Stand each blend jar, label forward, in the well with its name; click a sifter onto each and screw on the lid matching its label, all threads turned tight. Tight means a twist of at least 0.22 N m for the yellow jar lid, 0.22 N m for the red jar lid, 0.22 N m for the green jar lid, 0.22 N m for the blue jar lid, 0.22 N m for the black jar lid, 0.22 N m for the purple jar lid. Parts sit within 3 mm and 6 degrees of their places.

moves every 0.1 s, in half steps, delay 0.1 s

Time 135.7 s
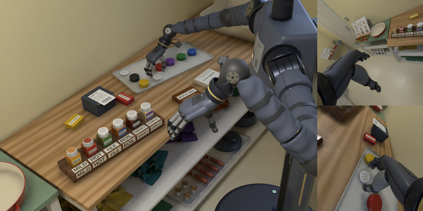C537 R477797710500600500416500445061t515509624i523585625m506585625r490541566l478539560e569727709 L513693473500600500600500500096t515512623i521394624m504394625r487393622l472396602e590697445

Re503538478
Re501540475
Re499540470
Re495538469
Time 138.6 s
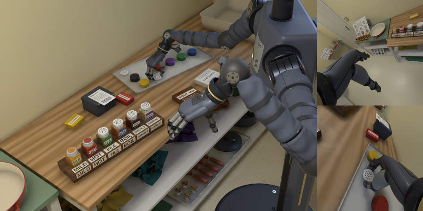C537 R476804710501600500416501445038t515519624i524572625m506572625r490540561l479539555e564746692 L513693473500600500600500500096t515512623i521394624m504394625r487393622l472396602e590697445

R497484495500502500500r500501497l500501498
R488458477500510500500
R480430456500516500500
R470410428500524500500r500501498l500501498
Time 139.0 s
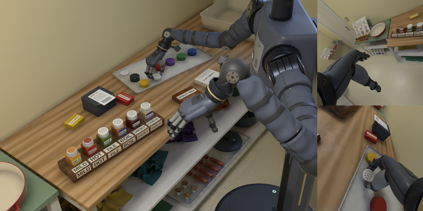C537 R475798706501600500414501450038t515519624i524572625m506572625r490541558l479540553e567746692 L513693474500600500600500500096t515512623i521394624m504394625r487393622l472396602e590697445

R458402405500532500500
R453410393500538500500e475516467
R450420392500540500500r499501499l500501500e457518455
R450446390498540499500e450520445
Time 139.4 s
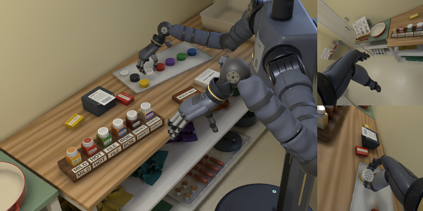C537 R466778686501600501404501472038t515519624i524572625m506572625r490542556l478541551e562749686 L513693473500600500600500500096t515512623i521394624m504394625r487393622l472396602e590697445

R450474390498540499500e448520432
R452490391499538502500e447518421
R452496393499538502500
R452500393500540500500
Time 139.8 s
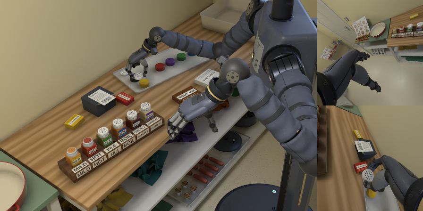C537 R454772662500600500400500501038t515519624i524572625m506572625r489542556l478542551e550753670 L513693474500600500600500500096t515512623i521394624m504394625r487393622l472396602e590697445

R452500391500540500500
R452500391502538501500e440480431
R452500391502538501500e434458456
R454500400500538500500e430448462
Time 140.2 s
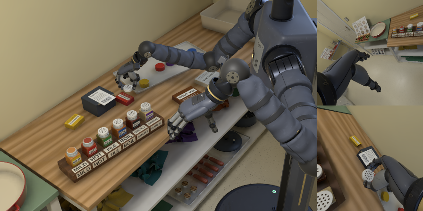C537 R445772641501600500404501527038t515519624i524572625m506572625r489542556l478542551e541751656 L513693473500600500600500500096t515512623i521394624m504394625r487393622l472396602e590697445

R459502410500534500500e438448449
R471500432499526502500e458464447
R483498455499516502500
R492504479500508500500
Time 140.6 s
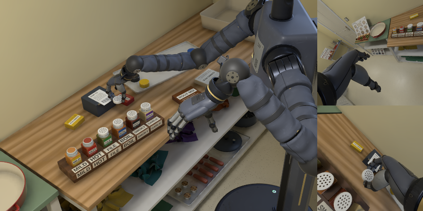C537 R435772620500600501414500552038t515519624i524572625m506572625r489542556l478542551e527740644 L513693473500600500600500500096t515512623i521394624m504394625r487393622l472396602e590697445

R497506495
R499506502
hold
hold
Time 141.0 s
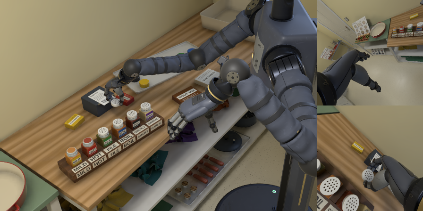C537 R435773619500600501415500553038t515519624i524572625m506572625r489542556l478542551e526740642 L513693474500600500600500500096t515512623i521394624m504394625r487393622l472396602e590697445

hold
B502500504
B508500516
B517500532
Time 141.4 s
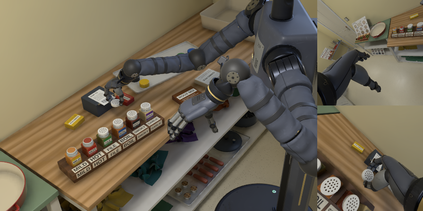C537 R434773616500600500415500552038t515519624i524572625m506572625r489542556l478542551e523740640 L514693472500600500600500501096t515512623i521394624m504394625r487393622l472396602e593697444

R497502495 L497502495 B526501543
R494504492 B531501548
B532501551
B530500549
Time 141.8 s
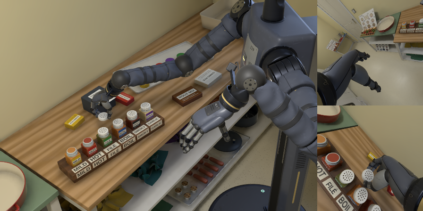C537 R421773590500600501408500539038t515519624i524572625m506572625r489542556l478542551e508740628 L521693459500600500599500515096t515512623i521394624m504394625r487393622l472396602e602697443

B525500542
B517500530
R503496503 B508499514
R502498507 L503498505
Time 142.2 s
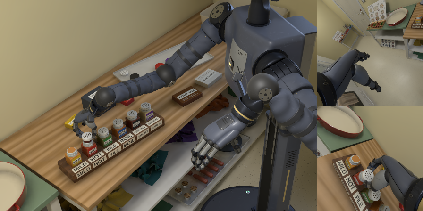C537 R410774562500600501403500526038t515519624i524572625m506572625r489542556l478542551e490740612 L527693447500600501596499529096t515512623i521394624m504394625r487393622l472396602e609697443

hold
hold
hold
hold
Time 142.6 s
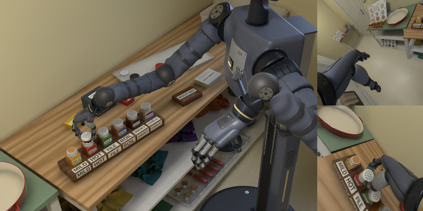C537 R410773564500600501404500526038t515519624i524572625m506572625r489542556l478542551e491740613 L527693448500600500596500529096t515512623i521394624m504394625r487393622l472396602e609697443

hold
hold
hold
hold
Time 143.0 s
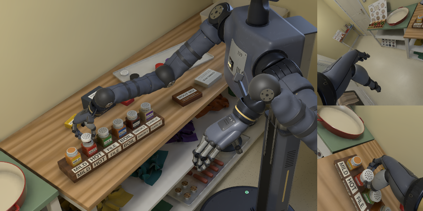C537 R410773563500600501403500526038t515519624i524572625m506572625r489542556l478542551e491740613 L528693447500600500596500529096t515512623i521394624m504394625r487393622l472396602e610697443

R500506508500502500500 B500500500
R498512514
R498514512498502499500
R498514506
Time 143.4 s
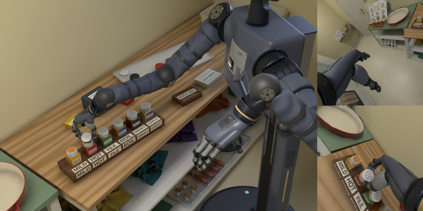C537 R410775565500600501404500527038t515519624i524572625m506572625r489542556l478542551e491741614 L528693447500600500596500529096t515512623i521394624m504394625r487393622l472396602e610697443

R499510502
hold
hold
hold
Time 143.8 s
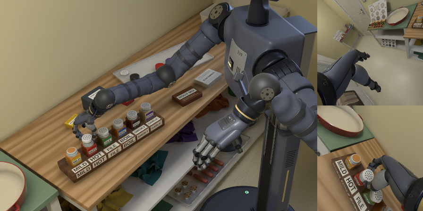C537 R410777565501600500404501527038t515519624i524572625m506572625r489542556l478542551e491741614 L528693447500600500596500529096t515512623i521394624m504394625r487393622l472396602e610697443

hold
R499504504
R499510504497500501500
R499518504
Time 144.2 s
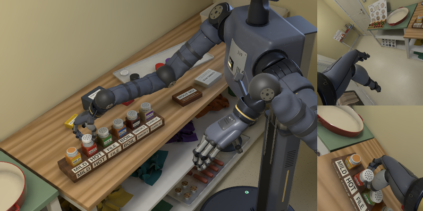C537 R410778566500600499404500527038t515519624i524572625m506572625r489542556l478542551e492742615 L528693447500600500596500529096t515512623i521394624m504394625r487393622l472396602e610697443

R499520502
hold
R500504500
hold
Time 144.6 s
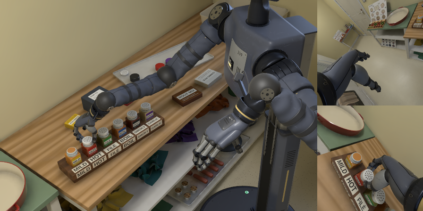C537 R409780566500600499404500527038t515519624i524572625m506572625r489542556l478542551e492742615 L528693447500600500596500529096t515512623i521394624m504394625r487393622l472396602e610697443

hold
R500502500t500509498i499495499m500496499
R500504500t500503500i500498500m500499500
Rt500499500i500501500m500501500
R502500501t500498500i500502500m500502500
Rt500497500i500504500m500503500
R499496502t500496500i500504500m500504500
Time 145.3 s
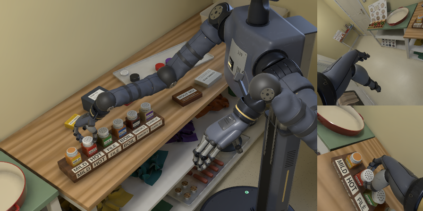C537 R410780566500600499404500527043t515517624i524574625m506574625r489542556l478542551e493743615 L528693447500600500596500529096t515512623i521394624m504394625r487393622l472396602e610697443

R499484504t500492500i500511500m500510500r500500503l501498503
R501474509500502500500i500509500m500509500r500499504l500499503
R506470529500506500500r501498507l500499504
R508472555500512500500r500500504
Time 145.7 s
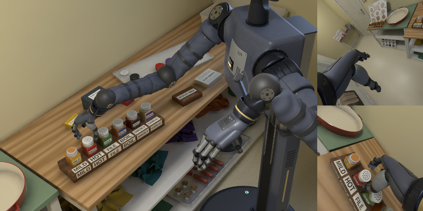C537 R410776569500600499404500529060t515509624i524584626m506584625r490541560l478541554e492743617 L528693447500600501596500529096t515512623i521394624m504394625r487393622l472396602e610697443

R511484587500518500500r500500504l501498504
R514496609500520500500r500500502
R517500620501522498500r500500502l501499503e520522577
R516498622501524498500r500500502e520516577
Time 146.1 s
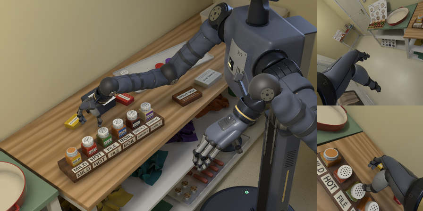C537 R413774591500600499410500543061t515509624i524584625m506584625r490541564l479539558e496748631 L528693448500600501596500529096t515512623i521394624m504394625r487393622l472396602e610697443

R516500622500526500500e524514572
R517500620500524500500r500499501l500500501
R516500622501524498500
R516500622503524499500
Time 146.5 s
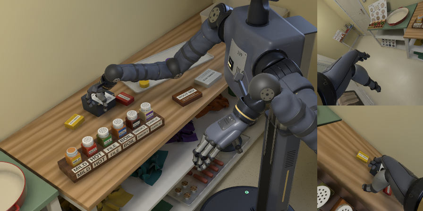C537 R417774618500600498420501559061t515509624i524584625m506584625r490540566l479539560e502750646 L528693447500600501596500529096t515512623i521394624m504394625r487393622l472396602e610697443

R516500622502524501500
R516500622500524500500
R516500622501526498500e527492563
R516500622503526499500
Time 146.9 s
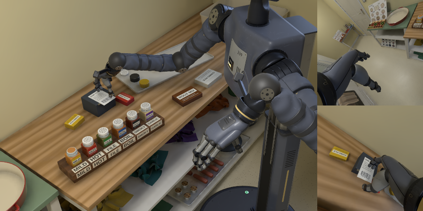C537 R421774645500600499432501574061t515509624i524584625m506584625r490540566l478539560e509750660 L528693448500600500596500529096t515512623i521394624m504394625r487393622l472396602e610697443

R516500622502524501500
R516500622500524500500
R518500623500524500500
R519500621502524501500
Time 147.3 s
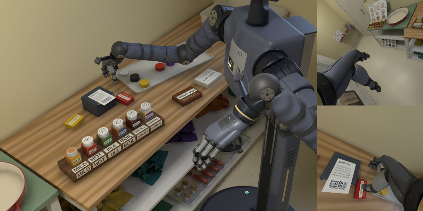C537 R425774672499600499447501585061t515509624i524584625m506584625r490540566l478539560e515747671 L528693448500600500596500529096t515512623i521394624m504394625r487393622l472396602e610697443

R517500620503524499500e519478541
R516504622501524498500
R516518622500524500500
R517536620502524501500
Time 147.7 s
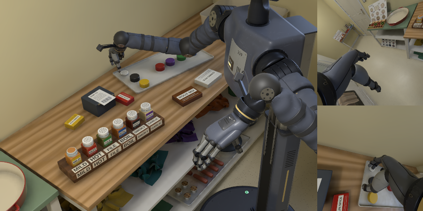C537 R429775699500600499463501593061t515509624i524584625m506584625r490540566l478539560e518743679 L528693448500600500596500529096t515512623i521394624m504394625r487393622l472396602e610697443

R516560616502524501500
R514576605502522501500
R510578576502516501500
R506568548502510501500
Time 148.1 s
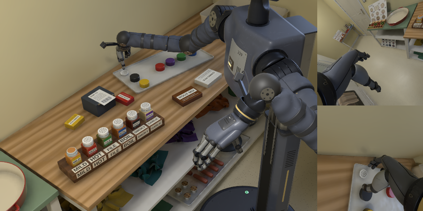C537 R433790722500600500478500598061t515509624i524585625m506584625r490540566l478539560e518742680 L528693448500600500596500529096t515512623i521394624m504394625r487393622l472396602e610697443

R504546522
R501522504
R501508498
hold
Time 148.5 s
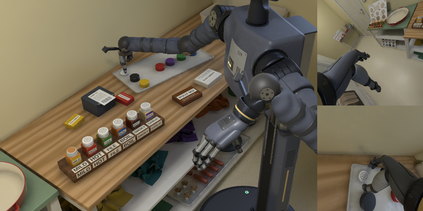C537 R433796724500600500480500598061t515509624i524585625m506584625r490540566l478539560e517742679 L528693448500600500596500529096t515512623i521394624m504394625r487393622l472396602e610697443

hold
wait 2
R497510501t500506500i500495500m500495500
R496518501501502498500
R496526501i500495500m500495500
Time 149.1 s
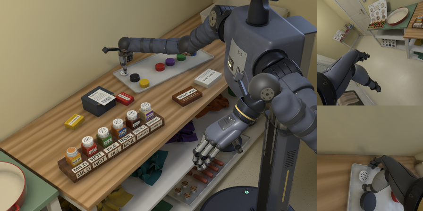C537 R433798725500600500480500598056t515511624i524582626m506582625r490540566l478539560e516742678 L528693448500600500596500529096t515512623i521394624m504394625r487393622l472396602e610697443

R496532499t500504500i500495500m500495500
R498528499t500504500i500495500m500495500
R500516500t500504500i500495500m500495500
Rt500504500i500494500m500495500
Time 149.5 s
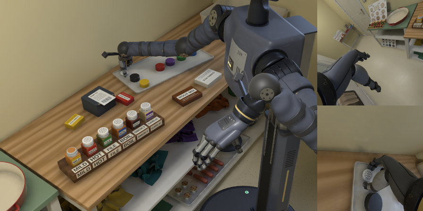C537 R432804725501600500481500598044t515517624i524576626m506576625r490540566l478539560e514743676 L527693448500600500596500529096t515512623i521394624m504394625r487393622l472396602e610697443

R500502500t500504500i500495500m500495500
R500502500498500499500t499500500i500494500m500495500
Rt500502500i500499500m500499500
Rt501507499i499497499m500499499r500500499l500500499
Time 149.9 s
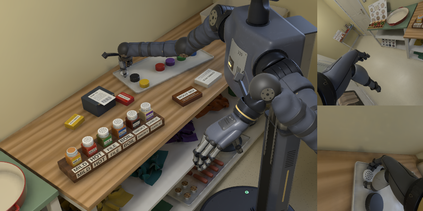C537 R432804724501600500481500598039t515517625i524571626m506571626r490540566l478539560e513743676 L528693447500600500596500529096t515512623i521394624m504394625r487393622l472396602e610697443

Rt501513498i499497499m500497499r500500497l501500497
Rt501513498i499496499
Rt501513498i500494499m500494499r500500497l501501497
Rt501512498i500493499r500500497l501501497
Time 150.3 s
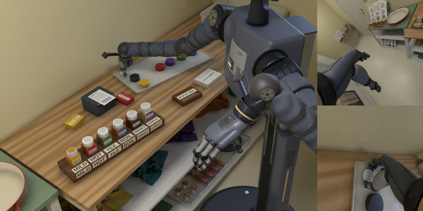C537 R432804724501600500481500598038t515519624i524572625m506572625r490540563l479539557e513743676 L528693447500600500596500529096t515512623i521394624m504394625r487393622l472396602e610697443

hold
Rm500494498r500500497l500500498
R498494493500498500500
R497482482500496500500r500501497l500500498
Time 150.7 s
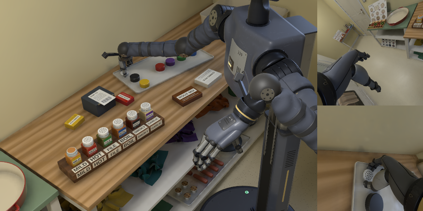C537 R433804724501600500481500598037t515519624i524571625m507572625r490540560l479540554e514743676 L528693447500600500596500529096t515512623i521394624m504394625r487393622l472396602e610697443

R490452457500490500500e519504512
R485424428500482500500
R482406404500478500500r500501498l500501499
R477402386500474500500
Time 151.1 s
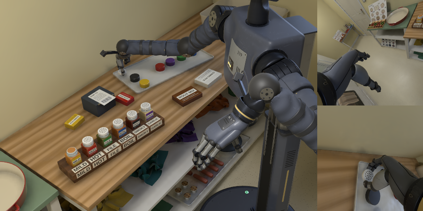C537 R430792713500600500472500596037t515519624i524571626m507572625r490541558l479540552e518744678 L528693448500600500596500529096t515512623i521394624m504394625r487393622l472396602e610697443

R475412377498472499500
R473430377498470499500r499501499l500501499
R473458378498470499500
R475482379498472499500e475506467
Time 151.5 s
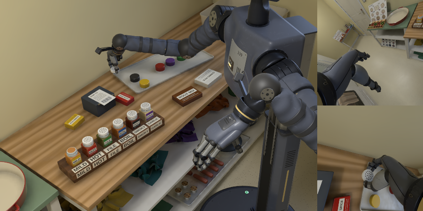C537 R424775686500600500452500588037t515519624i524571626m507572625r490542556l478541551e514745673 L528693447500600500596500529096t515512623i521394624m504394625r487393622l472396602e610697443

R475496379500472500500e475508465
R475500379500472500500e473510458
R475500379500472500500e472510454
R475498379498472499500
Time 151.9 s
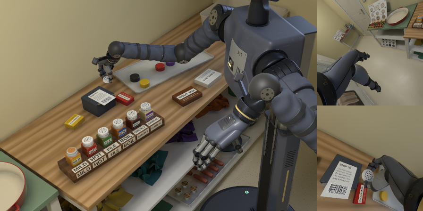C537 R418774660500600501435500576037t515519624i524571626m507572625r490542556l478542551e508747664 L528693448500600500596500529096t515512623i521394624m504394625r487393622l472396602e610697443

R477500380498472499500
R477500380500472500500
R477500380499470502500
R474500381497472501500
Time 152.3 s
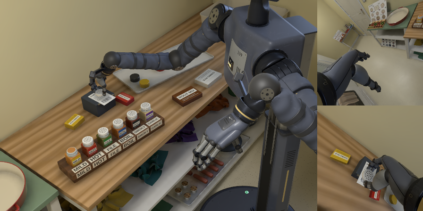C537 R413774633501600501420500560037t515519624i524571626m507572625r490542556l478542551e501748652 L528693448500600500596500529096t515512623i521394624m504394625r487393622l472396602e610697443

R474500381498472499500
R477500380500472500500t502512498r500501500
R477500380499472502500
R477500380499472502500e471478437
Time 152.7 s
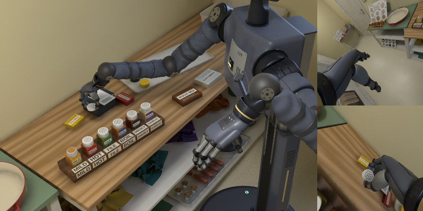C537 R407774606501600501409500541037t516519624i524571626m507572625r490543556l478542551e495746637 L527693448500600500596500529096t515512623i521394624m504394625r487393622l472396602e610697443

R476498382500472500500
R476498382498472499500
R477500380497472501500
R476500382499472502500
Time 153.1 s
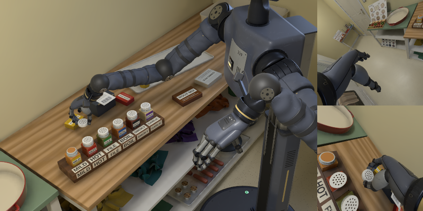C537 R401774580501600500402501521037t516519624i524571626m507572625r490543556l478542551e488739621 L528693448500600500596500529096t515512623i521394624m504394625r487393622l472396602e610697443

R476500388500474500500
R479500397498476499500
R486502424497482501500
R491506453499490502500e491466468
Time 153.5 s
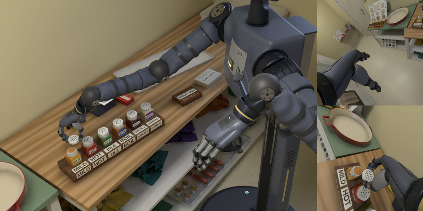C537 R396774556501600500400501501037t516519624i524571626m507572625r490543556l478542551e484728604 L528693447500600500596500529096t515512623i521394624m504394625r487393622l472396602e610697443

R496512480499494502500e492482487
R497516495e496492499
R500512500498500499500e499498502
R499504502
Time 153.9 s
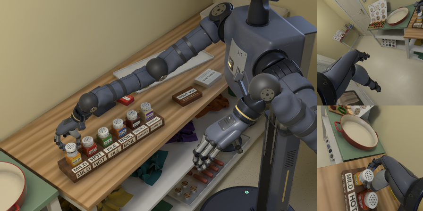C537 R395776552500600500400500497037t516519624i524571626m507571625r490543556l478542551e483724603 L528693448500600500596500529096t515512623i521394624m504394625r487393622l472396602e610697443

hold
hold
hold
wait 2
R499506502
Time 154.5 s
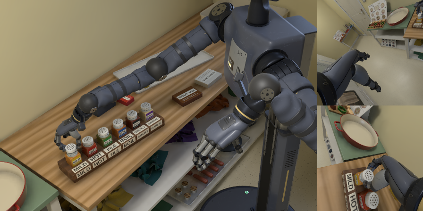C537 R395777552500600500400500498037t516519624i524571626m507571625r490543556l478542551e483725603 L528693448500600500596500529096t515512623i521394624m504394625r487393622l472396602e610697443

R499512504
R499516504
R499518502
R502514501
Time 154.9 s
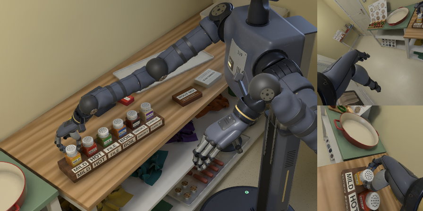C537 R395780552500600500400500498037t516519624i524571626m507571625r490543556l478542551e484725602 L528693447500600500596500529096t515512623i521394624m504394625r487393622l472396602e610697443

hold
hold
Rt500512498i498493499
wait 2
Rt500506499i500497499m500497499
R499504502t501500500i501500500m500499500
Rt500499500i501502500m500501500
R500502500t500498500i500503500m500503500e494494506
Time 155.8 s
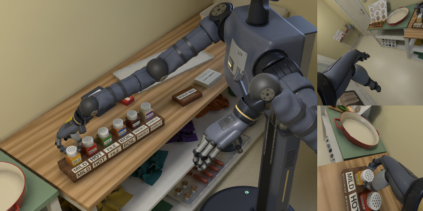C537 R395781552500600500400500498040t516517624i524572626m507572625r490543556l478542551e484725602 L528693447500600500596500529096t515512623i521394624m504394625r487393622l472396602e610697443

R500498500t500497500i500504500m500504500
R497494501t500492500i500509500m500509500r500499502l500499501
R500490500t499493500i500509500m500509500r500500504l501497503
R500486500t499496500r500499504l501498505
